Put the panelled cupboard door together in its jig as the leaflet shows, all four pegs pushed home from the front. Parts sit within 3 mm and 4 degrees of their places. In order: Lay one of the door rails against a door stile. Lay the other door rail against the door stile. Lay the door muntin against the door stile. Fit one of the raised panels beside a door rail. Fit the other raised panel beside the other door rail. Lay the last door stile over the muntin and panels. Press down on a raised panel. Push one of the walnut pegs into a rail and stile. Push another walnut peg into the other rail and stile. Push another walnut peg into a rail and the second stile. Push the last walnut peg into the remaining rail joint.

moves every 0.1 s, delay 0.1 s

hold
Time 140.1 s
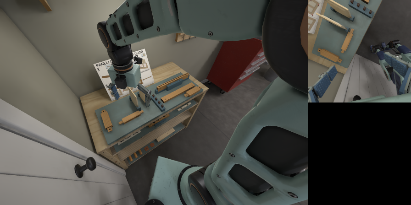C552 R473599328499600499597500475138e529500267

hold
hold
Re504500503
hold
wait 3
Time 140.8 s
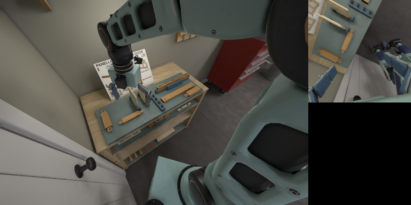C552 R473599328499600500597500475138e530500267

B504496500
B512489500
B521482500
B528476500
B533471500
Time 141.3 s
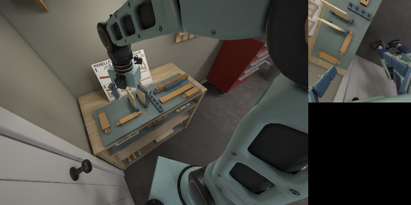C552 R473599328500600500597500475138e530500268

B536468500
B537468500
B535469500
B532472500
B526477500
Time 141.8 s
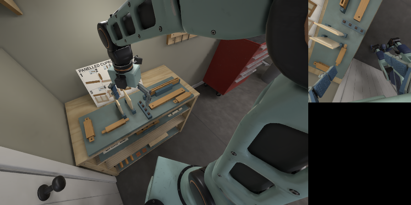C552 R473599328499600499597500475138e530500267

B520482500
B511490500
hold
hold
hold
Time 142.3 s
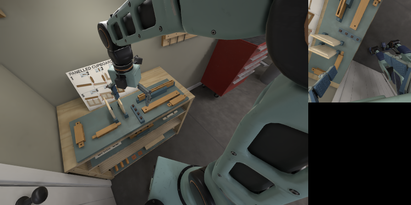C552 R473599328499600499597501475138e529500267

hold
hold
hold
R499502500501495499460
R497505500502489497460
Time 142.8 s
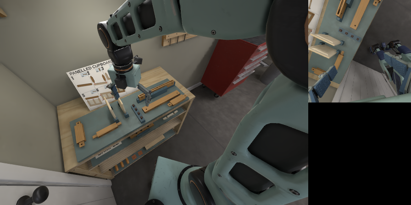C552 R473599328499600499597500475138e530500267

R494510499503480495460
R492514499504472493460
R491517499505465491460
R489518498506461490462
R488519499506460489500
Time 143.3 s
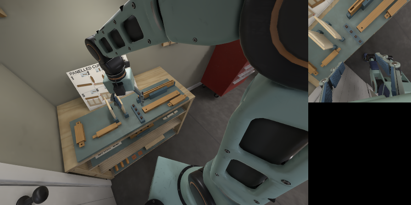C552 R470605328509599508598490517090e526501271

R488519499505460489500
R487519499505460489500
R487519499505459489500
R486518498504459488500
R486518499504460488500
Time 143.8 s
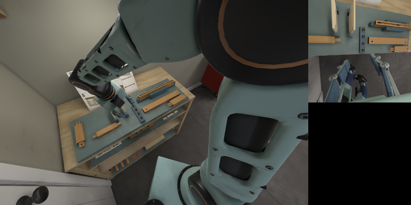C552 R463615327515595528555469577067e520504275

R486518499504461488500
R486517499504461488500
R486518498504461487500
R485519498504460487500
R484518498504460487500
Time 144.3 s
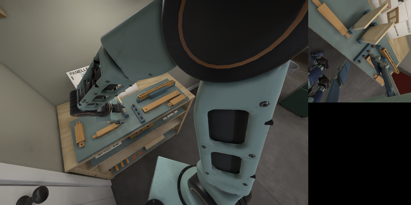C552 R455625327510589545479458588067e514507279

R485517498504461487500
R485518498504461486500
R485517498504461486500
R485517498504461486500
R485517498505461486500
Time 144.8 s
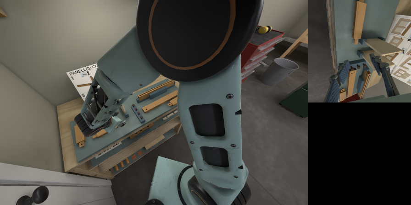C552 R447635325495584553416467543067e509510283

R484517499506461487500
R484517499506462487500
R485516499505465488500
R487514499505469490500
R491510500504477493500
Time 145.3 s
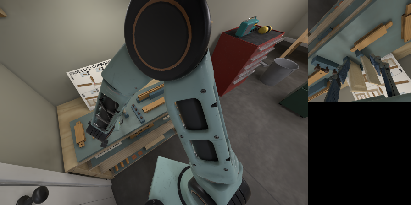C552 R438645325477582552404491473067e505515288

R495505500502486496500
R498502500501493498500
hold
R500500500
hold
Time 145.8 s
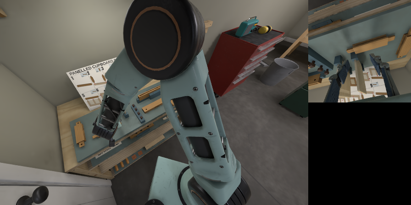C552 R436648325471582549414500449067e504516290

R499500500
R494500498
R486501494501500501500
R473502489502500501500
R461502485503499502500
R453503481503499502500
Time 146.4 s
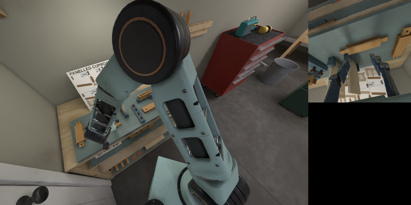C552 R427648321470581550414499449067e500518290

R448503478504500503500
R445503476504500503500
R445503475504500503500
R450503478505500503500e467527491
R458503482505501503500
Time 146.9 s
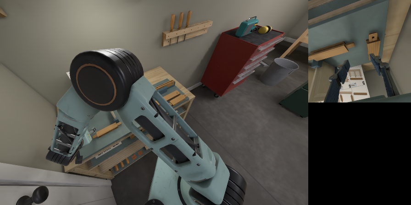C552 R399650309467576556414500449067e481530287

R469503488503501503500
R482503495502500502500
R492502499
hold
hold
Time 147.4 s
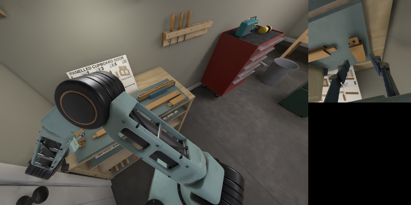C552 R387652304465573559413500450067e471540283

hold
R499504505501500500500
R497510509
R493517513
R491520517
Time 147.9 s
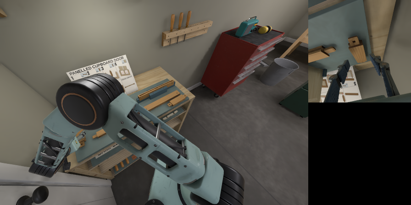C552 R386655307465572560413500450067e470541284

R491519516
R492516513
R495511510
R497507506
R498503503
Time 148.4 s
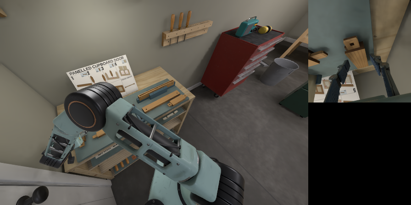C552 R382663314466572560413500450067e467550287

R499502501500499500460
R500500500500500500460
R501500500500500500460
R500500499500500500460
R500500500500500500460
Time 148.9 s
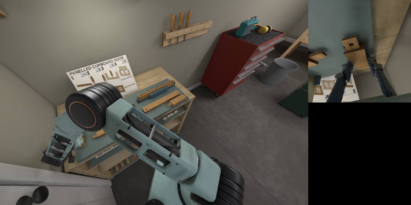C552 R382664315465572560413500450045e466551287

R500500500500500500490
R500499500500500500490
R500494500500500500490
R500488500
R502482504499502501500
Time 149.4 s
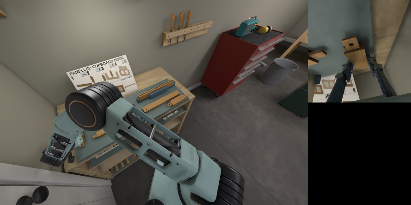C552 R382662315465572560413500450044e467550287

R505476510497505502500
R511470522494509505500
R518465534491514509500
R522462540489517511500e536473521
R524460542489518512500e538474519
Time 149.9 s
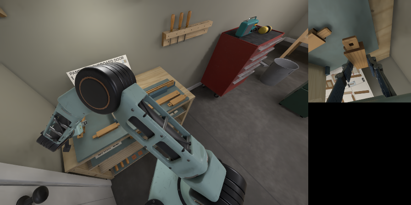C552 R388647326467575557407486466044e476539291

R526460543490518512500e538475514
R527460542491518513500e537476510
R530462542491519513500
R534465543491519513500
R537469543491519513500
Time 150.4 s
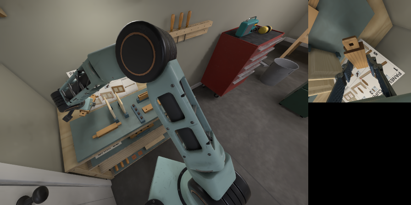C552 R402625349468578554408460503044e497526299

R540472544491521513500
R543477542491521513500
R546482541491521513500
R550485540491522513500
R551489537490522513500
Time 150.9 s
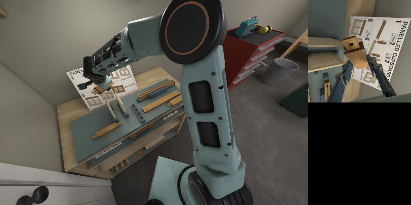C552 R425613372469580552430444544044e516518300

R553491536490523514500
R554494534491522514500e534498505
R557496533491522514500e536500505
R557498531491522515500e534501504
R557499530491522515500e533501502
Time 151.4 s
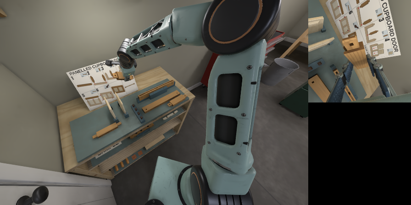C552 R455609391469581550472442577044e534515302

R557500528492521515500
R559501527493521516500
R559503526493521516500
R559504525493521516500
R560506525493521517500
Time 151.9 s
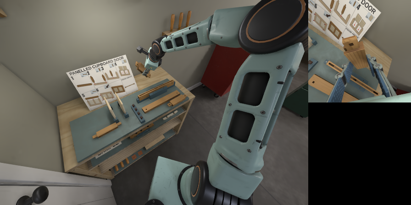C552 R486609407466579551522454586044e553518304

R559508523494521518500
R561511523494522518500
R559513522494521518500
R559516521494521518500
R554518518494520517500
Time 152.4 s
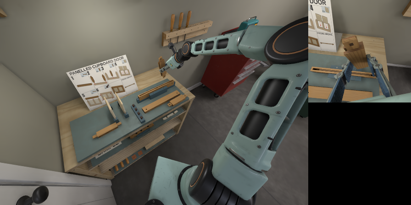C552 R519615419461573556566480572044e574527305

R545520513495517515500
R531518509497512511500
R518513505498507506500
R507506502
R501502500
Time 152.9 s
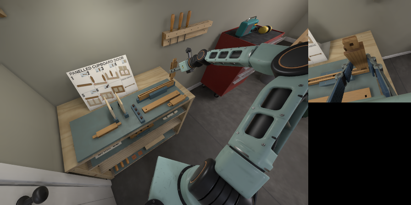C552 R537624425460569560583501555044e588538306

R499500500500500500500
hold
R500500500
R500501499
R500502499
R499504499
R499506499
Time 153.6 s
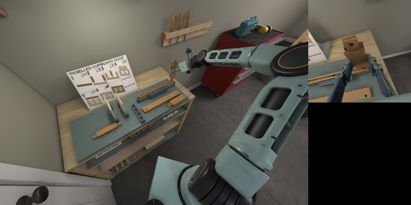C552 R537624425460569560583501555044e588539306

R499507499
R500506500
R500506500
R500507500
R500510500
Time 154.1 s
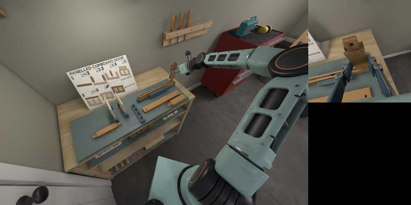C552 R537628425460569560583501555044e589540307

R500512500
R500512500
R500510500499500500500
R500507500
R500504500
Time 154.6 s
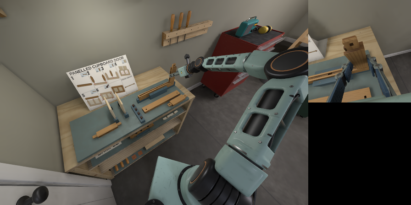C552 R537634425460569560583501555044e589543309

hold
R500501499
hold
hold
R500501500500500500521
hold
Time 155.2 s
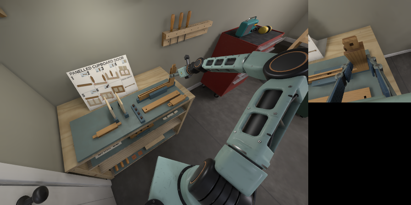C552 R537635425460569560583501555044e589544310

hold
hold
hold
hold
R502497497
R505492493
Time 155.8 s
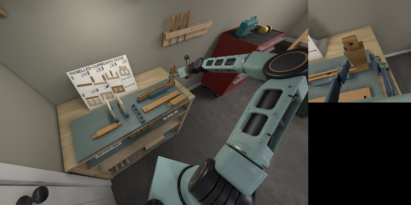C552 R537635425460569560583501555065e589544310

R508487488
R511485483500499499500
R515491477500497494475
R519504470500494487500
R523517463501490482500
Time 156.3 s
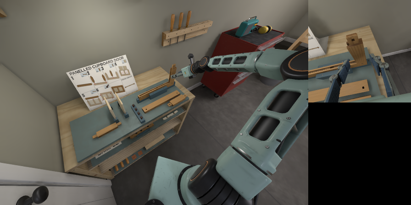C552 R542629417461571559582497557065e592537302

R528524455500486477500
R531526452499484476500
R528523455499485479500
R524520462498487483500
R516512475498491489500
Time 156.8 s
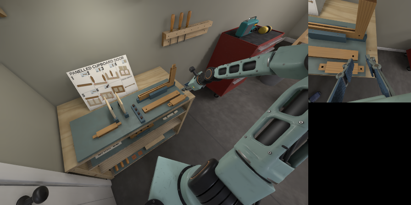C552 R557641394478582553559468574040e588526292

R509507487498495494500
hold
R500501499500500499500
hold
hold
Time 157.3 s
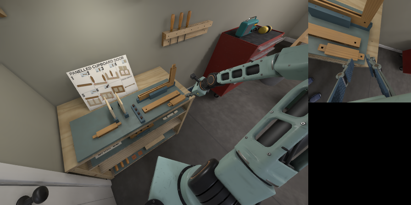C552 R561645387482585550549463579040e586523290

hold
R496501499498497497500
R488501496496492494500
R477503492493485488500
R468505488490478482500
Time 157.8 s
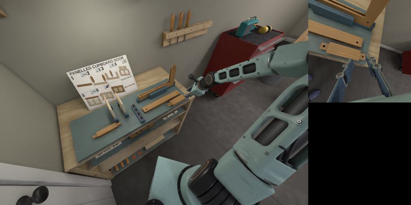C552 R559645386484587547542463583040e584522292

R459505485488473477500e460493522
R456505483487471475500e455496523
R454505482488470473500e448498524
R454505483490471472500e447502523
R459505484493473473500
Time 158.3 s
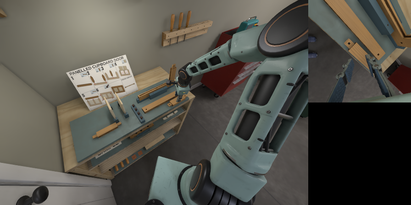C552 R538648377505597524483477596040e561519303

R466506487495478476500
R476506491497484482500
R486505495498491489500
R494503497499496495500
hold
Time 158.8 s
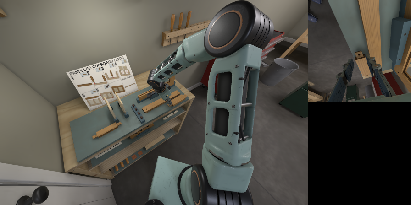C552 R522651371534591523445499584040e540523311

R500500500
hold
R500501500
R502505501500499500500
R504511502
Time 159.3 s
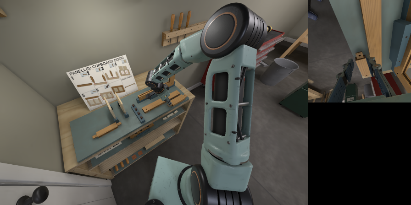C552 R521651371535591523444500583040e539523312

R505515503
R505518504
R506518505
R507517505
R505513504500500501500
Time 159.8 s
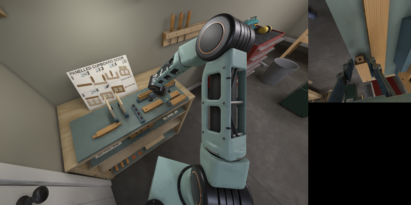C552 R525660373535591523444500583040e539528316

R504509502
R502504501
R500501500500500500460
hold
R500500500
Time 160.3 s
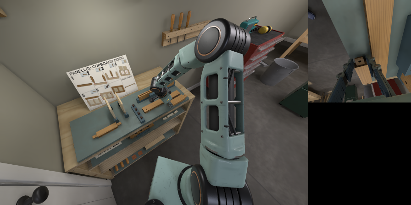C552 R526663374534591523444500583036e540531318

hold
hold
hold
R500499500
R500495500
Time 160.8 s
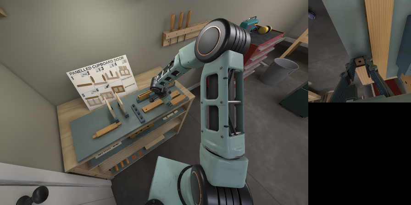C552 R526663374534591523444500583027e540531318

R500489500
R499482499501502501500
R497477497501506504500
R491471495503513511500
R484467495505519519500
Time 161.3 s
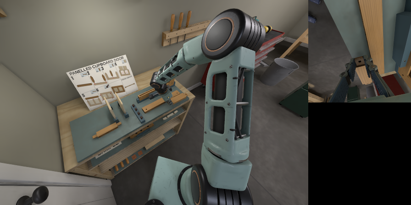C552 R525655373531593522450496586026e542526314

R476463500508522526500
R469462505510524529500
R462462510510525531500
R459463512509524532500
R459462513509524532500
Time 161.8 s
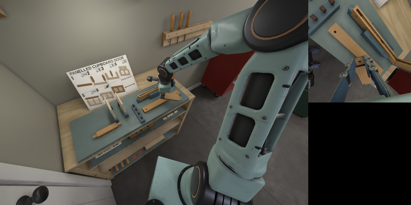C552 R509635375493595532500468595026e550513298

R461460512509525532500
R462460510508525532500
R465461508508524532500
R466462508510522534500
R467466508511519533500
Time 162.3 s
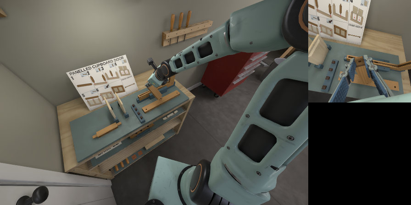C552 R489614380461573556560474576026e552506285

R470473508509517531500e490500502
R475483508506513526500e492504512
R483493506504508518500e498507517
R492501504503504509500
hold
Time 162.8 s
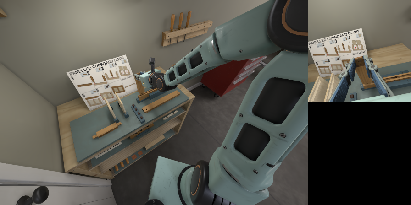C552 R476604384450544575583499556026e548507287

hold
hold
hold
R500501500500500501500
R500503499
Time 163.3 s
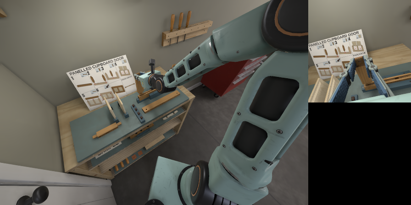C552 R476604384450542575583500555026e549508289

R500505499
R499505500
R500505500
R501506500
R500507500
